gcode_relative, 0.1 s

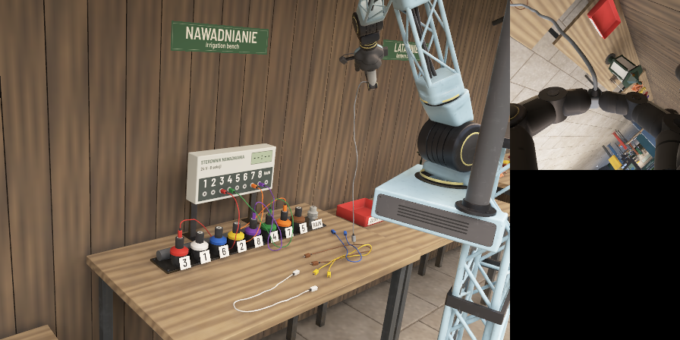R 461 -366 715, 11 -65 -76, 53 -61 60, 7, tips 0 -16 158, 30 94 176, 0 14 160, -30 94 176. Camera -219 1374 868, 53 -80 -28, -82 -57 8

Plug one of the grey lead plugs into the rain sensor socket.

G91 G1 X10.7 Y16.5 Z-4.7 A-0.2 B-0.8 C-1.3 S0.0
M100 (thumb) 0.0 -3.0 2.0
M100 (index) 0.0 -2.3 0.7
M100 (middle) 0.0 4.0 4.1
M100 (ring) 0.0 -2.1 1.1
